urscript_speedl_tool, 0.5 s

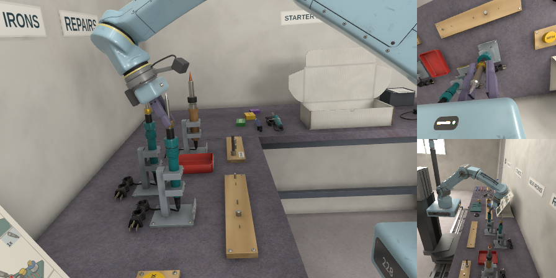R -100 167 648, 42 91 -5, -11 -1 -99, 16. Base. Camera 404, -2 31 95, 100 7 0

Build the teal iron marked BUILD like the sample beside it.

speedl(in_tool([-0.004, -0.004, -0.003, -0.26, 0.00, 0.57]), a=5)
rq_move(221)
set_base([0.000, 0.000, 0.000])
